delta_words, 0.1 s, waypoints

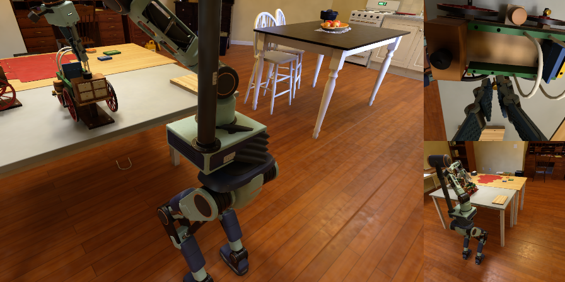R -482 262 978, 13 97 22, -89 2 46, 10. Base. Camera 1320, 2 54 84, 100 -3 0

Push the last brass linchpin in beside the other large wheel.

R left 32 down 5 near 70 tipaway 1 cw 8 close 10
